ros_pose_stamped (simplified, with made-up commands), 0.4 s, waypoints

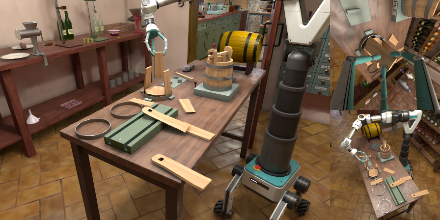R 346 -628 202, 32 67 -68, 30 61 74, 40, tips 0 -21 197, 27 10 199, -27 10 199. Base. Camera 1208 362 517, -61 -66 -45, -73 68 0
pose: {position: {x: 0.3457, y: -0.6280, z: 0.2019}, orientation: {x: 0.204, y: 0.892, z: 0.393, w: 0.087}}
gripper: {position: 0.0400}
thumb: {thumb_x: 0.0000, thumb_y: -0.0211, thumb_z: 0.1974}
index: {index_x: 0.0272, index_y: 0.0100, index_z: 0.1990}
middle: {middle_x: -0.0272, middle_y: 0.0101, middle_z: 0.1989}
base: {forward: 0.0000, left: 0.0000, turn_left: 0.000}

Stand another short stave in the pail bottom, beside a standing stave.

pose: {position: {x: 0.3674, y: -0.6462, z: 0.1726}, orientation: {x: 0.240, y: 0.882, z: 0.394, w: 0.102}}
gripper: {position: 0.0254}
index: {index_x: 0.0144, index_y: 0.0079, index_z: 0.1966}
middle: {middle_x: -0.0144, middle_y: 0.0083, middle_z: 0.1966}
base: {forward: 0.0005, left: 0.0000, turn_left: 0.000}
